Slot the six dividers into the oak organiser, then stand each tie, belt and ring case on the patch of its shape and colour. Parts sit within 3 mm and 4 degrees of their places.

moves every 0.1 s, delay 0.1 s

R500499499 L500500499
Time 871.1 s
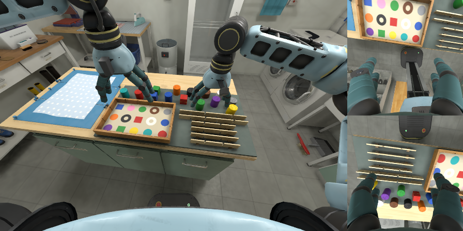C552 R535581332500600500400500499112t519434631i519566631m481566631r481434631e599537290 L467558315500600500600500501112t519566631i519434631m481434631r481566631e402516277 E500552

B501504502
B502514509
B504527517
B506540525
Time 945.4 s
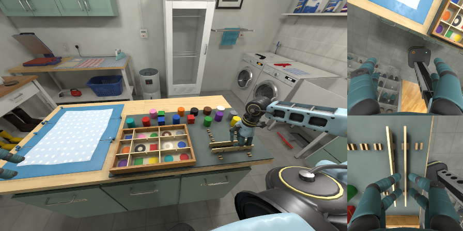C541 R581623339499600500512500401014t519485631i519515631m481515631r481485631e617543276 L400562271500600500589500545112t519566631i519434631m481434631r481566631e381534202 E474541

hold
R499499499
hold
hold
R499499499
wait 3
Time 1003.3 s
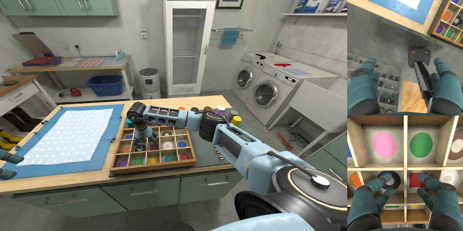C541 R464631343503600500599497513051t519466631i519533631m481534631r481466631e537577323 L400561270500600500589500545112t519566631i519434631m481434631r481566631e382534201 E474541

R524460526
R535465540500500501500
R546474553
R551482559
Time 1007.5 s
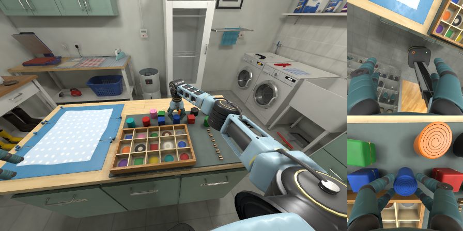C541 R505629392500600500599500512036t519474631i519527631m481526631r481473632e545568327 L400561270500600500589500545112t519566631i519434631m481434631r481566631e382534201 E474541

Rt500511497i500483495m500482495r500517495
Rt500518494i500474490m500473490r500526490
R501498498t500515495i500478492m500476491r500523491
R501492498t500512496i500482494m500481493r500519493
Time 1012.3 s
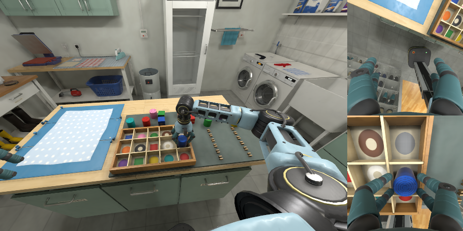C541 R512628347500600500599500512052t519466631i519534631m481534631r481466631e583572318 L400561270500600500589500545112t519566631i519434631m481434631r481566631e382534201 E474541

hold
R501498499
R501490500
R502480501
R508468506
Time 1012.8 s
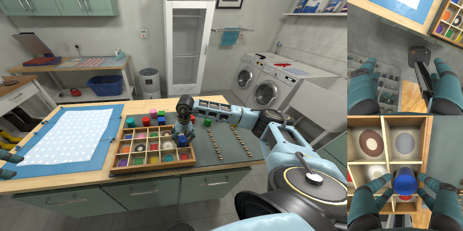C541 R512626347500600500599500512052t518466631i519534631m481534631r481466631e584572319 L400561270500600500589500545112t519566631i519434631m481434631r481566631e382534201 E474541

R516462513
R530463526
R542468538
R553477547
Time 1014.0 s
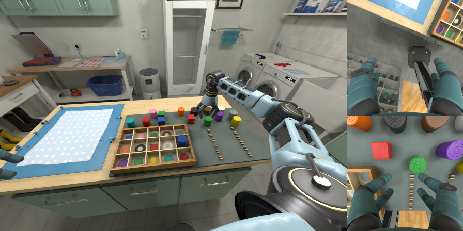C541 R552615384499600499599501512052t518466631i519534631m481534631r481466631e588565317 L400561270500600500589500545112t519566631i519434631m481434631r481566631e381534201 E474541

R519528516
R510521508
hold
hold
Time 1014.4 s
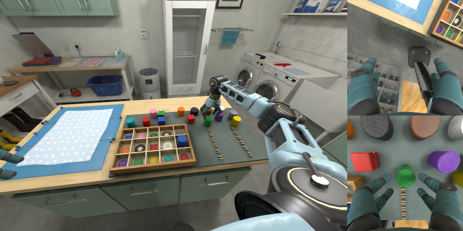C541 R557622388500600499599501512052t518466631i519534631m481534631r481466631e587567318 L400561270500600500589500545112t519566631i519434631m481434631r481566631e381534201 E474541

hold
hold
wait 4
R499506499
R498513499
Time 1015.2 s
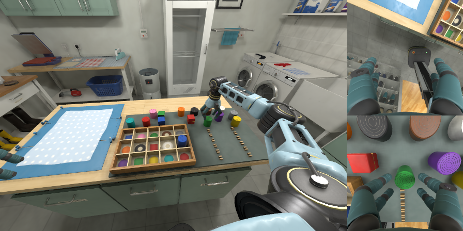C541 R557623389500600500599500512052t518466631i519534631m481534631r481466631e587567318 L400561270500600500589500545112t519566631i519434631m481434631r481566631e381534201 E474541

R498517499
R499516498
hold
R500505498
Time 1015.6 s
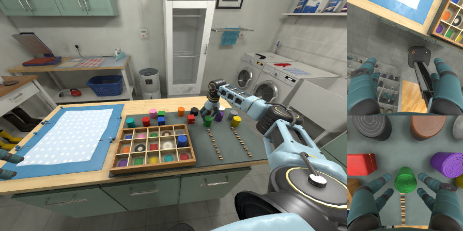C541 R557628388500600500599500512052t518466631i519534631m481534631r481466631e586569318 L400561270500600500589500545112t519566631i519434631m481434631r481566631e382534201 E474541

hold
hold
hold
Rt500510500i500490500m500490500r500510500
Rt500507500i500489499m500489499r500511499
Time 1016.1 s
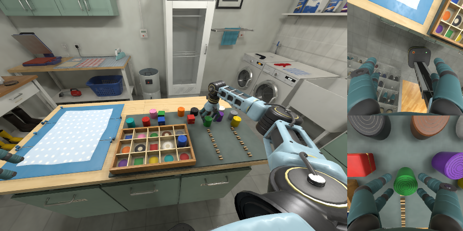C541 R556629388500600500599500512049t518467631i519533631m481533631r481467631e586569318 L400561270500600500589500545112t519566631i519434631m481434631r481566631e381534201 E474541

Rt500504500i500496500m500496500r500504500
Rt500504500i500496500m500496500r500504500
Rt500511498i500485496m500485496r500515496
Rt500521493i500469488m500469488r500531488
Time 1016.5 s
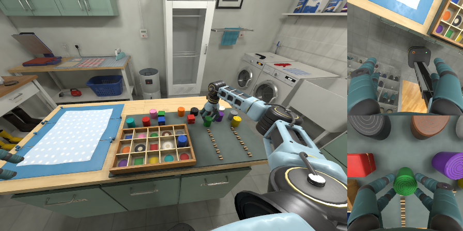C541 R556629388500600500599500512034t518475631i519525631m481525631r481475631e586569318 L400561270500600500589500545112t519566631i519434631m481434631r481566631e381534201 E474541

Rt500522491i500466484m500466484r500534484
Rt500515494i500475490m500475490r500526489
R500495499t500512496i500478492m500478492r500522492
R500487499t500511497i500480493m500480493r500520493
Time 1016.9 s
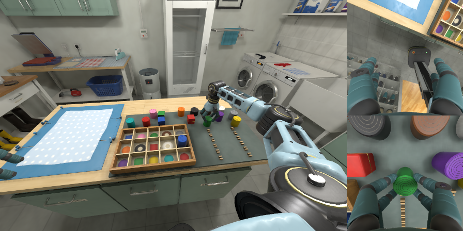C541 R556629388500600500599500512030t519477630i519523630m481523630r481477630e586569318 L400561270500600500589500545112t519566631i519434631m481434631r481566631e381534201 E474541

R500477499t500510497
R500466499i500481493m500481493r500519493
R499457498i500481494m500481494
R496449498m500482494r500519494
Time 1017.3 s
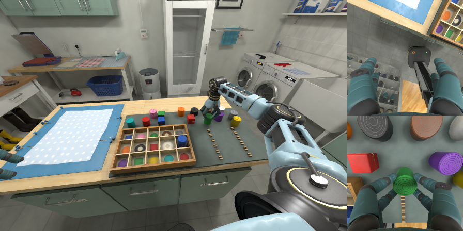C541 R556620388500600500599500512030t519477630i519523630m481523630r481476630e587566318 L400561270500600500589500545112t519566631i519434631m481434631r481566631e381534201 E474541

R485447494
R467450489
R448459483
R432470479
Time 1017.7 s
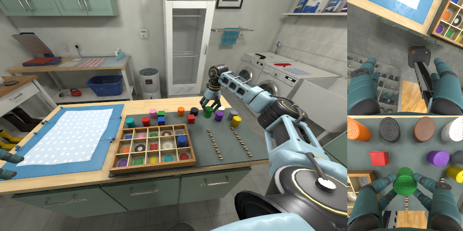C541 R549605386500600500599500512030t519477630i519523630m481523630r481476630e585563319 L400561270500600500589500545112t519566631i519434631m481434631r481566631e381534201 E474541

R422481476
R417489474
R415494473
R415497473t499509498i500482494
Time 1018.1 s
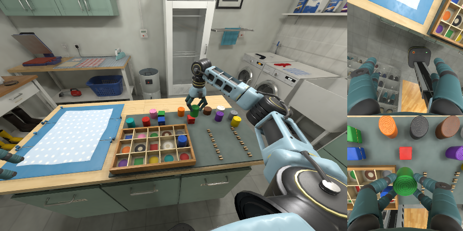C541 R524600379500600500599500512030t519477630i519523630m481523630r481476630e575563324 L400561270500600500589500545112t519566631i519434631m481434631r481566631e382534201 E474541

R415499473
R415501473
R415504473
R416508473
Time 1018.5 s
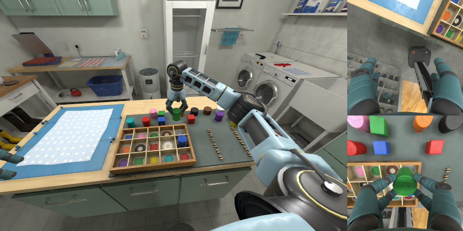C541 R497600371500600500599500512031t518476630i519523630m481523630r481476630e558563328 L400561270500600500589500545112t519566631i519434631m481434631r481566631e382534201 E474541

R422517475
R431527478
R448538483
R468547489
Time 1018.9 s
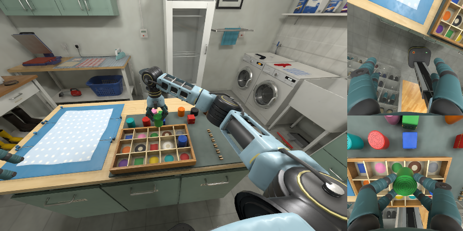C541 R475607364501600500599499512031t518476630i519523630m481523630r481476630e541565327 L400561270500600500589500545112t519566631i519434631m481434631r481566631e382534201 E474541

R485550494m501483494r501518494
R496548498
R500540499
R502531499
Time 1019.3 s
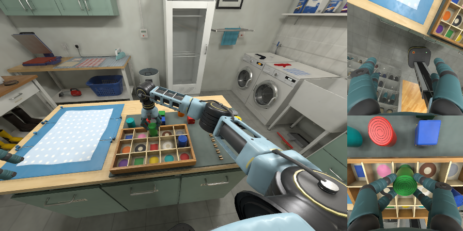C541 R470622362500600500599500512031t518476630i519523630m481523630r481476630e537571325 L400561270500600500589500545112t519566631i519434631m481434631r481566631e382534201 E474541

R502521499
R502512499
hold
hold
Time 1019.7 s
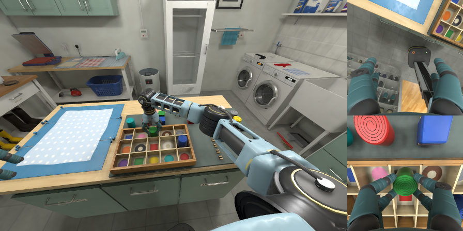C541 R471627362500600500599500512031t518476630i519523630m481523630r481476630e538573325 L400561270500600500589500545112t519566631i519434631m481434631r481566631e382534201 E474541

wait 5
R501500500
hold
hold
hold
Rt500506499i500489497m500489497r500512497
Rt500501500i500498500m500498500r500502500
Rt500498500i500502500m500502500r500498500
Rt500496500i500504500m500504500r500496500
Rt500492500i500508500m500508500r500492500
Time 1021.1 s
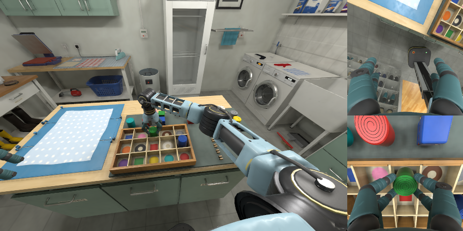C541 R470627363500600500599500512035t519474630i519526630m481526631r481474631e537573325 L400561270500600500589500545112t519566631i519434631m481434631r481566631e382534201 E474541

Rt500491500i500509500m500509500r500491500
Rt500494500r500493500
Ri500504500r500497500
R502496499t500499501
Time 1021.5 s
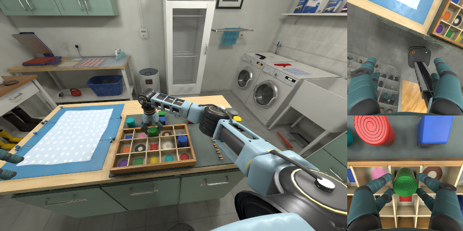C541 R470628362500600500599500512051t519466630i519534631m481534631r481466631e537573324 L400561270500600500589500545112t519566631i519434631m481434631r481566631e382534201 E474541

R502488499m500500501
R505477500
R514467501500502500500
R528462504500505500500
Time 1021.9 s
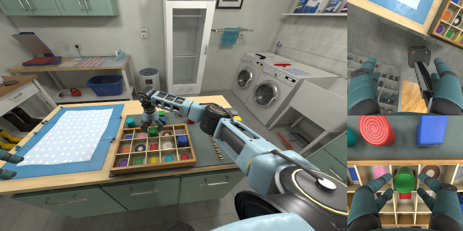C541 R472622363500600500599500512052t519466631i519534631m481534631r481466631e539571325 L400561270500600500589500545112t519566631i519434631m481434631r481566631e382534201 E474541

R547464508500508500500
R564470511500509500500
R577479514500510500500
R584487515499511500500
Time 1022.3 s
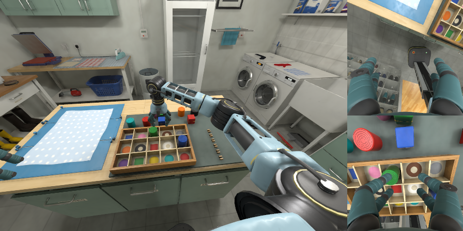C541 R488612366499600501600501503052t519466631i519534631m481534631r481466631e554568327 L400561270500600500589500545112t519566631i519434631m481434631r481566631e382534201 E474541

R587494515499511500500
R588497515499511499500
R588499515500510499500
R588500516500510499500
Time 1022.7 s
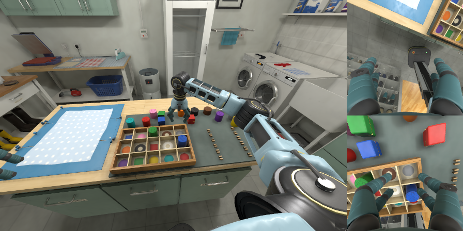C541 R517611372499600500599501490052t519466631i519534631m481534631r481466631e574567324 L400561270500600500589500545112t519566631i519434631m481434631r481566631e382534201 E474541

R588500516500510499500
R587499515500510499500
R587499515500509499500
R587499515500509499500
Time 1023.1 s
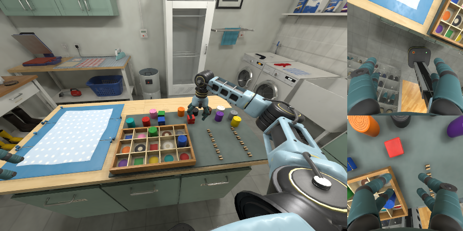C541 R541611377500600500598500481052t519466631i519534631m481534631r481466631e589565317 L400561270500600500589500545112t519566631i519434631m481434631r481566631e381534201 E474541

R587499515500509500500
R586499515500509500500
R586500515500509499500
R586502515500509499500
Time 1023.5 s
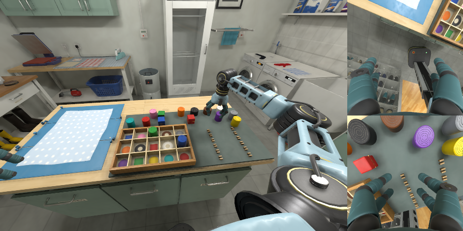C541 R571611383499600500596501470052t519466631i519534631m481534631r481466631e597563311 L400561270500600500589500545112t519566631i519434631m481434631r481566631e381534201 E474541

R584505515500509499500
R579511514501508499500
R570518512501506499500
R556524509501505499500
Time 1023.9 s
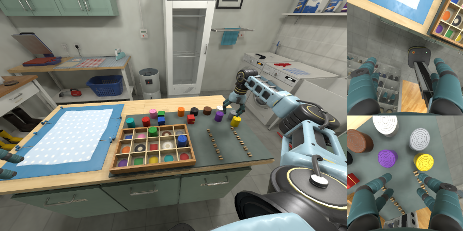C541 R593614387499600500593501463052t519466631i519534631m481534631r481466631e597562311 L400561270500600500589500545112t519566631i519434631m481434631r481566631e381534201 E474541

R539528506
R524526503
R511518501
hold
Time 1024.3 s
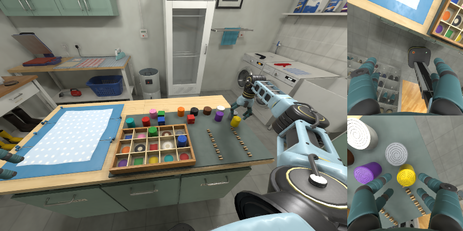C541 R603622389499600500592501461052t519466631i519534631m481534631r481466631e594564313 L400561270500600500589500545112t519566631i519434631m481434631r481566631e381534201 E474541

R500503499
hold
hold
hold
hold
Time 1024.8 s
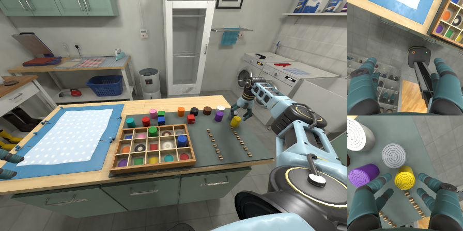C541 R603623389500600500592500461052t519466631i519534631m481534631r481466631e594565313 L400561270500600500589500545112t519566631i519434631m481434631r481566631e381534201 E474541

hold
hold
R498499499
hold
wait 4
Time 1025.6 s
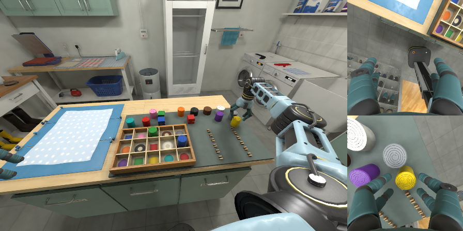C541 R603623389500600500592500461052t519466631i519534631m481534631r481466631e594565313 L400561270500600500589500545112t519566631i519434631m481434631r481566631e381534201 E474541

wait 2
R500506497
R500512497
R500516497
R500515497
R500510498
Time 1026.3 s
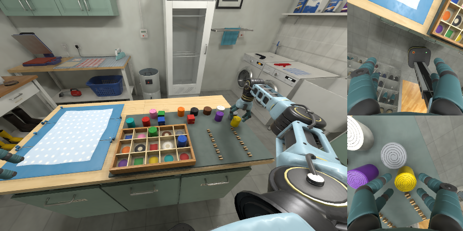C541 R603627389500600500592500461052t519466631i519534631m481534631r481466631e594566313 L400561270500600500589500545112t519566631i519434631m481434631r481566631e381534201 E474541

hold
hold
hold
hold
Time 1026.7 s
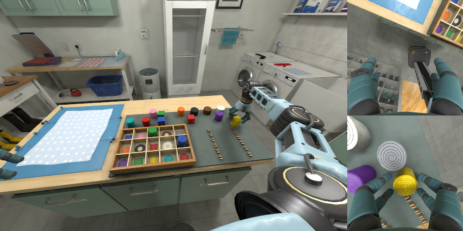C541 R603629389500600500592500461052t519466631i519534631m481534631r481466631e594566313 L400561270500600500589500545112t519566631i519434631m481434631r481566631e381534201 E474541

Rt500511500i500490501m500495500r500510501
hold
Rt500505499i500495500m500495499r500505500
Rt500503500i500496500m500494500r500504500
Rt500501500i500499500m500494500
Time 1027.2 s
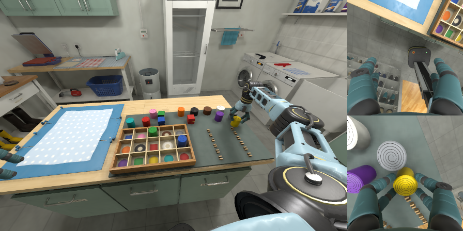C541 R603629389500600500592500461037t519474631i519527631m481529631r481474631e594566313 L400561270500600500589500545112t519566631i519434631m481434631r481566631e381534201 E474541

Rt500501500m500499500
Rt500506498i500489497m500491497r500511497
Rt500513496i500479493m500482494r500521493
R500495498t500514496i500477492m500479493r500522492
R500487498t500511496i500481493m500482494r500519493
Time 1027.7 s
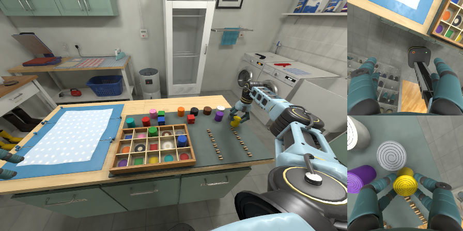C541 R603629389500600500592500461031t519477630i519524631m481525630r481477631e594566313 L400561270500600500589500545112t519566631i519434631m481434631r481566631e381534201 E474541

R500476498t500509497i500483494m500484495r500517494
R499466499t500508498i500485496m500486497r500514496
R498457498t500507499i500486496m500487497
R495449496t499508498m500486496
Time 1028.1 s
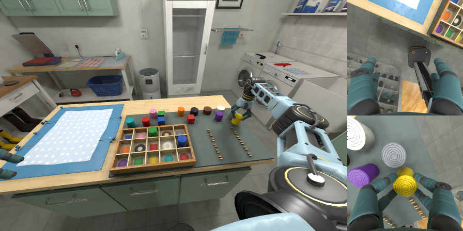C541 R603620389500600500592500461031t519477630i519524631m481525631r481477631e595564312 L400561270500600500589500545112t519566631i519434631m481434631r481566631e381534201 E474541

R485447491t499508498m500487496
R470450483t499507498i500487496m500488497r500513496
R453459475t500506498m500489497r500512496
R438470467i500488497
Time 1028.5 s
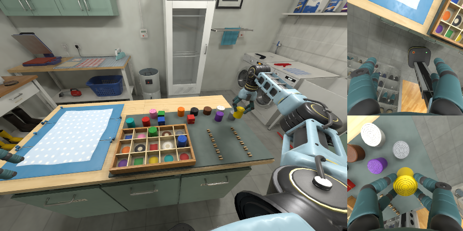C541 R596605385500600501592500461031t519477630i519524631m481525631r481477631e599560309 L400561270500600500589500545112t519566631i519434631m481434631r481566631e381534201 E474541

R428481462
R422489458t500507498i500487496m500488496r500514496
R420495457t500508498i500485495m500486496r500515495
R419498457t500509498i500484495m500485496r500516495
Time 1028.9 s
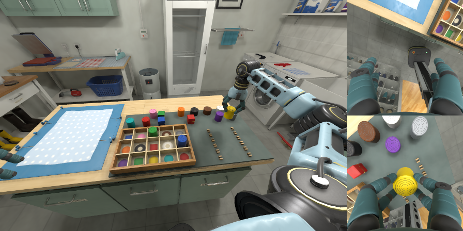C541 R574600374501600501592500461031t519477630i519524631m481525631r481477631e604558304 L400561270500600500589500545112t519566631i519434631m481434631r481566631e381534201 E474541

R420500457
R420500457
R419500457e482506519
R419500457t499508498i500486496m500487496r500515495
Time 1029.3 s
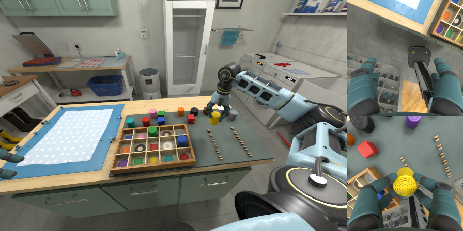C541 R546600360501600501592500461031t519477630i519524631m481525631r481477631e601560307 L400561270500600500589500545112t519566631i519434631m481434631r481566631e381534201 E474541

R419500457
R420500457t499507498i500487496m500488496r500514495
R420500458
R420500458
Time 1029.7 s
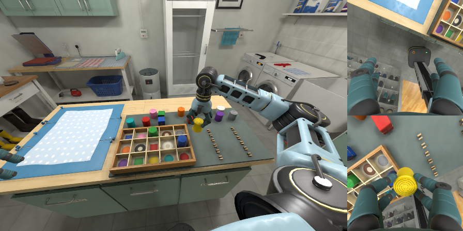C541 R524600349501600501592500461031t519477630i519524631m481525630r481477630e591563316 L400561270500600500589500545112t519566631i519434631m481434631r481566631e381534201 E474541

R419500458t500508498i500486496m500486496e442504531
R420501457t500509498i500484495m500485496r500516495e439496528
R421504457e437491524
R422509458e433495519
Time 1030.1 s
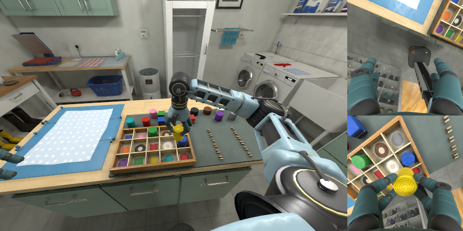C541 R500600336501600501592500461031t519477630i519524631m481525630r481477630e573564325 L400562270500600500589500545112t519566631i519434631m481434631r481566631e382534201 E474541

R427518461e434503513
R436528465e441509507
R451539473t500508498i500485496m500487497r500514496
R469547483
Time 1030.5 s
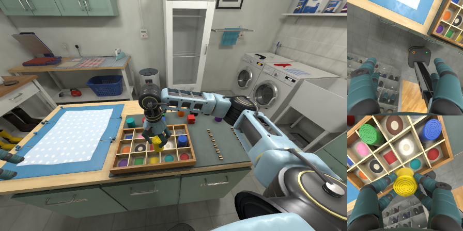C541 R479607325501600501592499461031t519477630i519524631m481525630r481477630e554565328 L400562270500600500589500545112t519566631i519434631m481434631r481566631e382534201 E474541

R485550491
R495548495t499507498i501486496
R500541498i501487496m501488497r501513496
R501532499t499506498
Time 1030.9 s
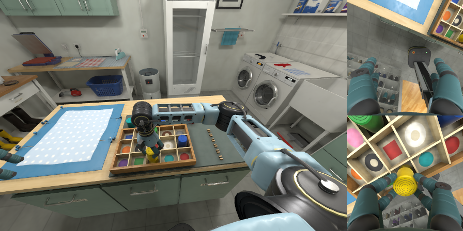C541 R475622323501600500592500461031t519477630i519524631m481525631r481477630e551571327 L400561270500600500589500545112t519566631i519434631m481434631r481566631e382534201 E474541

R501522499
Rt500507498m501488497
Rt500509498i501485495m501486496r501515495
Ri501483495m501484496r501517495
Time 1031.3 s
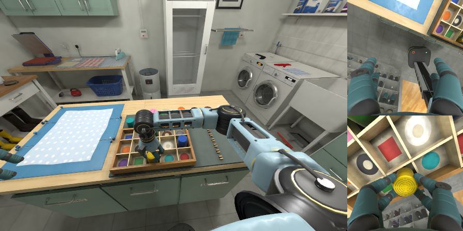C541 R475628323500600500592500461031t519477630i519524631m481525631r481477630e551573326 L400561270500600500589500545112t519566631i519434631m481434631r481566631e382534201 E474541

Rm501484495
Rr501517495
Ri501484495m501486496r501516495
Ri501485495m501486496r501516495
Rm501487496r501515495
Rt499508498i501486496r501515496
Ri501486496r501515496
Ri501486496r501515496
hold
hold
R502500500
R502499500
hold
R502499500
R502500500
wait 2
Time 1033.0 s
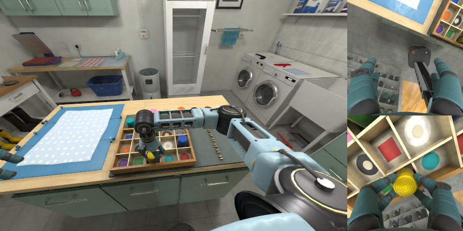C541 R475628323500600500592500461031t518476630i519524631m481525630r481477631e552573326 L400561270500600500589500545112t519566631i519434631m481434631r481566631e382534201 E474541

hold
hold
R502501500
R503501500
hold
R503501500
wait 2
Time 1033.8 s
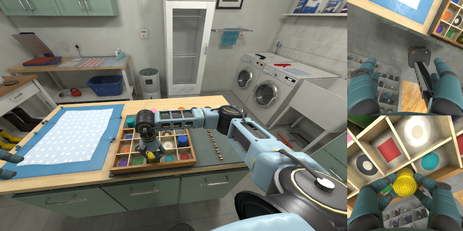C541 R476628323500600500592500461031t518476630i519524631m481525630r481476631e552573326 L400561270500600500589500545112t519566631i519434631m481434631r481566631e382534201 E474541

hold
hold
hold
R501500500
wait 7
Rt500505499i500490497m500491498r500510497
Rt500502499i500497499m500497499r500503499
R502501499t500499500i500501500m500501500r500499500
Rt500497500i500503500m500503500r500497500
Rt500495500i500506500m500505500r500494500
Rt500486500i500514500m500514500r500485500
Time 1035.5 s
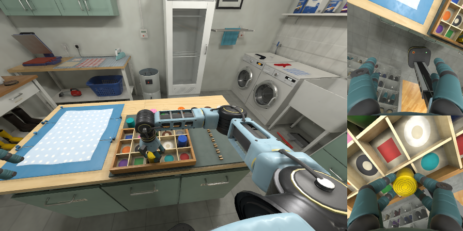C541 R476628323500600500592500461037t519473630i519527631m481528630r481473631e552573326 L400561270500600500589500545112t519566631i519434631m481434631r481566631e382534201 E474541

Rt500486500m500511500r500485500
Rt500491500i500509500r500491500
Rt500498500i500503500m500503500r500497500
Rr500501500
